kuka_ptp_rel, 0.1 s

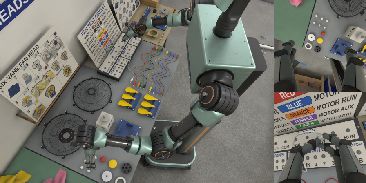R joints -12 43 75 43 -31 110, 467 -567 920, 59 -14 -80, -43 -89 -16, 0, tips 0 -7 143, 12 13 147, -12 -4 141. L joints 25 17 89 17 -114 90, 529 340 1080, 0 0 -100, 0 -100 0, 126, tips 0 75 145, 12 -74 147, -12 -74 147. Torso joints 931. Base. Camera 356 581 2070, -1 -51 -86, -100 -5 5

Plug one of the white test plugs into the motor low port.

R: PTP_REL {A1 2.67, A2 -2.30, A3 -3.68, A4 0.20, A5 1.20, A6 -2.62}
